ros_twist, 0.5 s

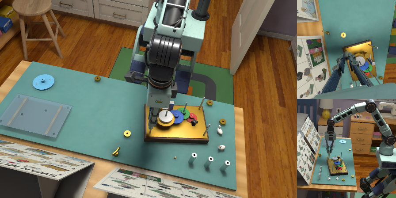R 560 34 138, 1 0 -100, -98 -21 -1, 14. Base. Camera 980 57 772, -61 -7 -79, -22 97 9

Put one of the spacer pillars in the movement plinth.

twist: {linear: {x: 0.000, y: 0.000, z: -0.071}, angular: {x: 0.00, y: 0.00, z: 0.00}}
gripper: {position: 0.000}
cmd_vel: {linear: {x: 0.000, y: 0.000}, angular: {z: 0.000}}
